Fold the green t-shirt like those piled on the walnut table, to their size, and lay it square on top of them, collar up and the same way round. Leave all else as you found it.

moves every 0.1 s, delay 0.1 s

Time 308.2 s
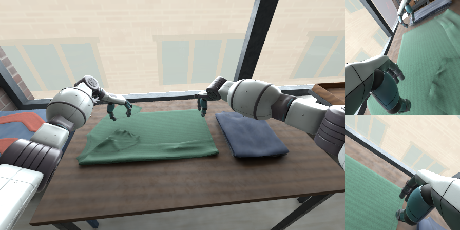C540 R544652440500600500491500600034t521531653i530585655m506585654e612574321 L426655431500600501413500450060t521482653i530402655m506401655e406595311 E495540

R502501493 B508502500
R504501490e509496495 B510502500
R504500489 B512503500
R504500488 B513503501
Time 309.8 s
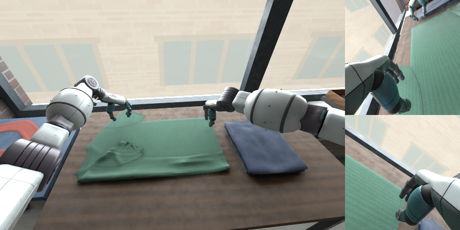C540 R552653418500600500491500600034t521531653i530585655m506585654e631572307 L426655431500600500413500450060t521482653i530402655m506401655e407595310 E495540

R504501490 B511503500
R504501491 B509502500
R502499493 B507501500
R501500495 B505501500
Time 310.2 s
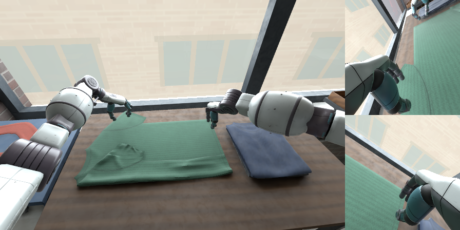C540 R554653414500600500491500600034t521531653i530585655m506585654e634572305 L426655431500600500413500450060t521482653i530402655m506401655e407595310 E495540

R501500497 B504501500
R501499498
hold
hold
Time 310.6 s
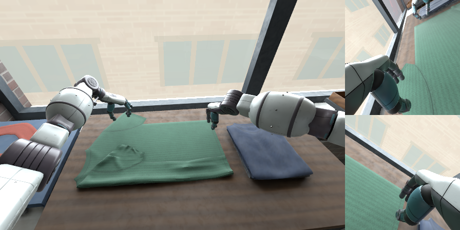C540 R554653413500600500491500600034t521531653i530585655m506585654e634572304 L426655431500600500413500450060t521482653i530402655m506401655e407595311 E495540

hold
hold
hold
R500501502 L500501502500496500500t500498500i500502500m500502500
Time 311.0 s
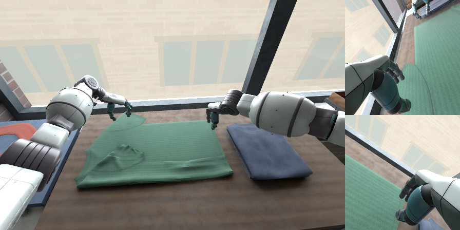C540 R554653413500600500491500600034t521531653i530585655m506585654e634572304 L426655431500600500413500450060t521482653i530402655m506401655e406595311 E495540

R500501503 L500500503500492500500t501496500
R500501504 L500500504500489500500t501490499i500506499m500503499
R499501505 L500500505500488500500t500498500i500503500m500503500
R499501506 L500501506500487500500t500498500i500502500m500502500
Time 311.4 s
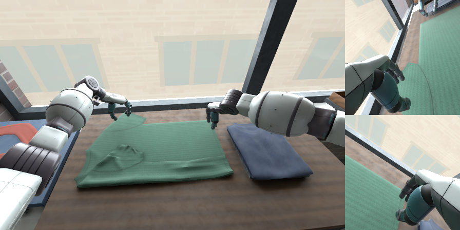C540 R554653414500600500491500600034t521531653i530585655m506585654e634572305 L426655433500600500420500440051t522476653i530405654m506404654e405597309 E495540

R499501507 L500501506500486500500t500496500i500504500m500503500
R500502507 L500501505501485500500t499500500i500502500
R500502507 L500501506501484500500t500498500i500503500
R500502508 L500501507501484500500t500502500i500501500m500501500
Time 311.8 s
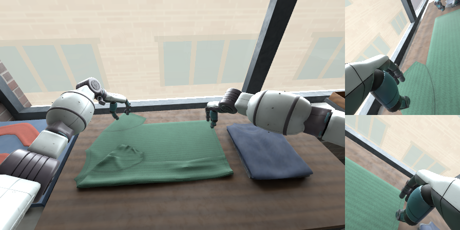C540 R554654417500600500491500600034t521531653i530585655m506585654e632573306 L426655435499600500434500425046t521474653i530408655m506407654e404600306 E495540

R499502509 L501501507500483500500t500499500
R499503509 L501501507500483500500t500494499i500504499m500502499
R499502509 L501500507501483500500t500498500i500502500m500503500
R500502509 L500500507501483500500m500501500
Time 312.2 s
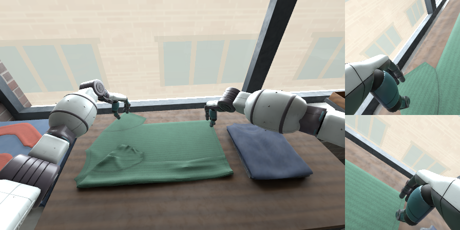C540 R553655420500600500491500600034t521531653i530585655m506585654e630573308 L426656438500600499454499411042t521472653i530411654m506408654e404603304 E495540

R500502508 L500501506501483500500t500495500i500504500m500502500
R499502508 L500501507500483500500t500500501i500501500m500501500
R499502508 L501501506500484500500t500499500i500502500
R499502508 L501500507501485500500t500493499i500505499m500504500
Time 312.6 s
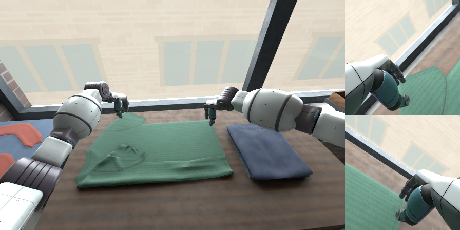C540 R553655424500600500491500600034t521531653i530585655m506585654e627574310 L426656441500600500477500403038t521470653i530413654m506410654e405606304 E495540

R500502507 L500501506501486501500t500499500i500501500m500502500
R500501506 L500501505500486501500m500499500
R500501505 L500500505500487500500t500498500i500502500m500501500
R500501504 L501501505500489500500t500501500i500500501m500501500
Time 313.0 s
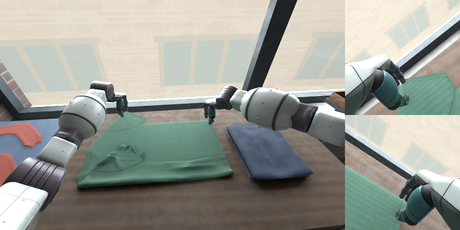C540 R553656427500600500491500600034t521531653i530585655m506585654e625575311 L427656443500600500497500400035t521468653i530415654m506412654e408607304 E495540

R500501504e497497503 L500501504500491501500i500499500m500499500
L500500502500494501500t500495499i500502500m500501500
Lt500501500i500501500
Lt500501500i500501500m500500501
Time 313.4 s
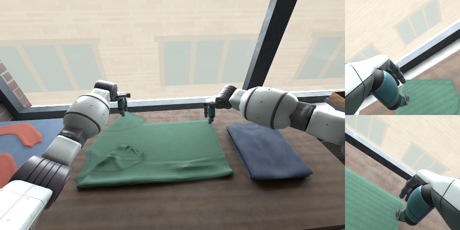C540 R553656428500600500491500600034t521531653i530585655m506585654e624574312 L426656445500600500508500400031t521466653i530416654m506412654e410606305 E495540

Lt500497500i500503500m500501500
R500500500 Lt500502500i500499500m500503500
R500503500 L501502501m500503500
R500505500 L501505501
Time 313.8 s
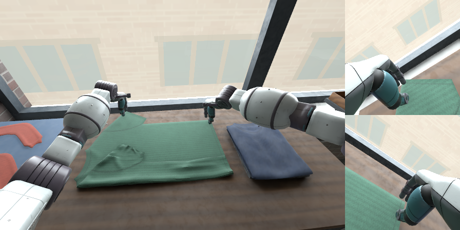C540 R553657428500600500491500600034t521531653i530585655m506585654e624574312 L427657444500600500508500400030t521466653i530418654m506415654e410607305 E495540

R500507501 L502507502
R500507501500501499500 L502508502
R500508501 L502508503
R501509501 L501509502
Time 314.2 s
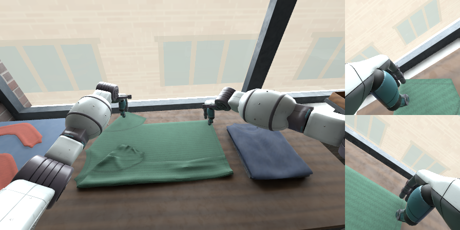C540 R553659428500600500492500600034t521531653i530585655m506585654e623575313 L427659445500600500508500400033t521469653i530416655m506415655e412607306 E495540

R501508501 L501507502
R500506500 L501506501
hold
R500501500
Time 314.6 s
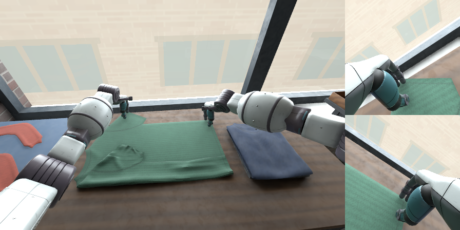C540 R553662428500600500492500600034t521531653i530585655m506585654e622577313 L428662446500600500508500400033t521469653i530416655m506415655e413607306 E495540

hold
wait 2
R500502500 L500502501
R500503500 L500503500
R500504500 L500504500
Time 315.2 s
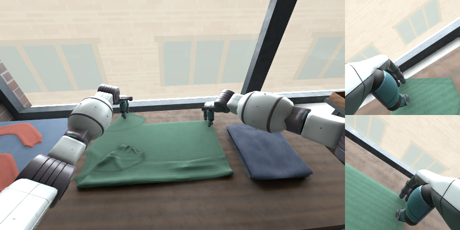C540 R553663428501600500492500600034t521531653i530585655m506585654e622577313 L428663446500600500508500400033t521469653i530416655m506415655e414607307 E495540

R500503500 L500504500
R500503500 L500503500
R500503500 L500503500
R500504500 L500504500
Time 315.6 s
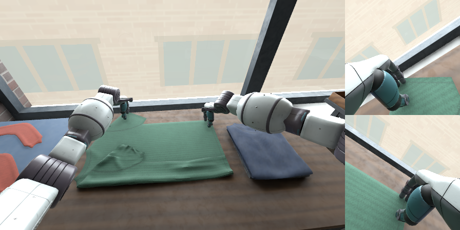C540 R553664428501600500492500600034t521531653i530585655m506585654e622578313 L428664446500600500508500400033t521469653i530416654m506416655e414607307 E495540

R500504500 L500504500t500500501
Rt501500500 Lt500499500i500501500m500501500
L500504500500500500500t501495499i500504499m500502499
Lt501494499i500505499m500503499
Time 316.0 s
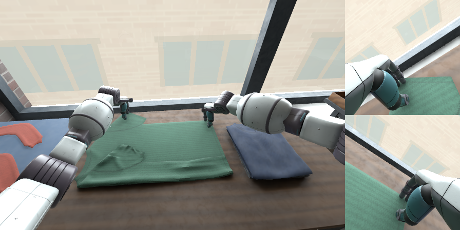C540 R553664429500600500492500600034t521531653i530585655m506585654e622578313 L428664447500600500508500400032t521468653i530416654m506416655e414607307 E495540

Lt501496500i500503500
Rt501499501 Lt500499500m500501500
hold
R500504500 L500504500
R500504498 L500504499t500501500i500499500
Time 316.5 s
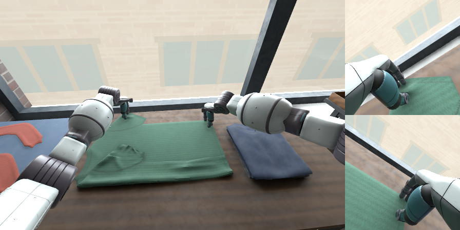C540 R553664429500600500492500600034t521531653i530586655m506585654e622578313 L428664446500600500508500400026t522465652i530420654m506418654e414607307 E495540

R500504497t501503500i500496500m500497500 L500504497t500498500i500501500m500502500
R500504496t501505499i500496499m500499500 L500504496t501494499i500504499m500503500
R500504496t502515497i500490498m500495499 L500504496t501487497i500509498m500505499
R501504496t503524493i500485496m500492498 L500504496t502479494i500514496m500508498
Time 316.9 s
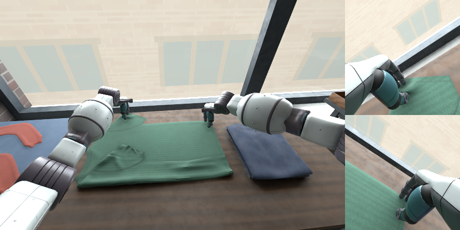C540 R553664428500600500492500600028t521534653i530583655m506584654e622578313 L428664445500600501508501400022t521463652i530421654m506420654e413608306 E495540

R501503496t503525492i500484495m500491497 L500504496t502479493i500514495m500508497
R501502496t502518494i500488496m500492498 L500503496t502484495i500511497m500507498
R500502496i499491497m500495499 L500503496t501488496i500509497m500505499
R500502496t501511496i499490497m500496499 L500503495i499510497
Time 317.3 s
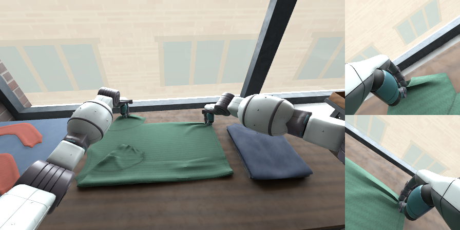C540 R553665426501600500492500600000t523553648i530572652m506575652e624578311 L428665443500600501508501400000t522448648i530430652m506428651e412610304 E495540

R500503496t501512495i499488496m500496499 L500504495t502488496i499512496m500504500
R501504496t501513495i500487496m500496499 L500504496i499512496
R501504496 L500504497t502489496i500510497m500505499
Rt501514495i500486496m500497500 Lt502488496i500511497m501505499
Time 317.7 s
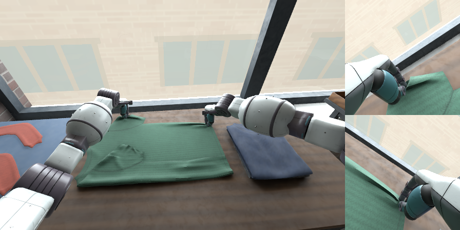C540 R553665424500600500492500600000t523554649i529572652m506571651e625579311 L428665442500600501508501400000t522444648i529433652m506431652e411611302 E495540

Rm500497500 L500505499i500512496m501506498
R500505500t501515494i500485495m500497499 Lt503486495
Rt502516494i500484495m501496499 Lt503485494i499513495m500507498
hold
hold
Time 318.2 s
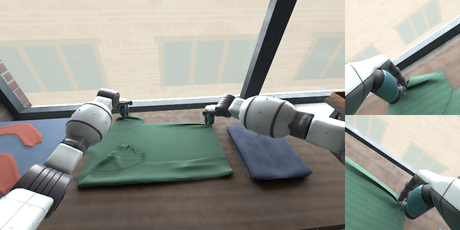C540 R553665424500600501492499600000t523554650i530571654m506569652e625579311 L428665442500600501508501400000t522445649i530434653m506432653e411612302 E495540

Rt501518493i499484494m500496499 Lt503484493i499514494m501507497
Ri499483494
Rm500495498
Rt501519492m500495498
Ri499482493
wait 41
R501504500 L500501499
R501501500500499500500 L500495499
